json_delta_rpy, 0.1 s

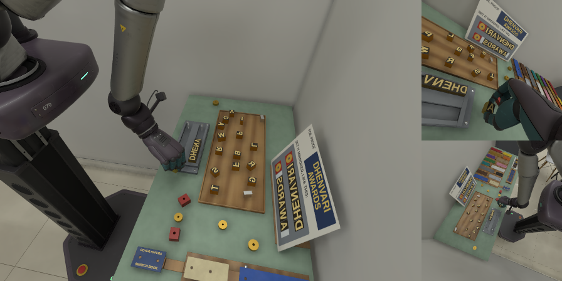R 355 69 72, 0 -1 -100, 96 -29 0, 10, tips 15 29 125, 15 65 126, 7 44 66, -9 40 59, -21 40 54. Base. Camera 546 -294 610, -14 67 -73, 98 22 1

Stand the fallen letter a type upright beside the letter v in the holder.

{"arm": {"position": {"x": 4.2, "y": 22.6, "z": 3.9}, "rotation": {"roll": -0.1, "pitch": -0.1, "yaw": 2.5}, "grip": 0.00, "middle": {"middle_x": 0.1, "middle_y": 1.1, "middle_z": -1.2}, "ring": {"ring_x": -0.9, "ring_y": 0.1, "ring_z": -0.4}, "little": {"little_x": -0.3, "little_y": 1.0, "little_z": -0.5}}}
